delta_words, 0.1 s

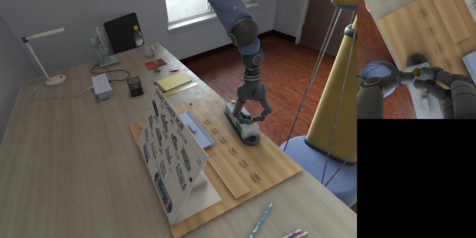R 223 609 648, 2 98 -20, -99 4 10, 4, tips 0 -16 159, 15 16 161, -15 5 159. Camera 707, -9 65 76, 99 13 0

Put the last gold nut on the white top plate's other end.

R down 1 tipnear 1 close 4t500502499i500493497m500501500
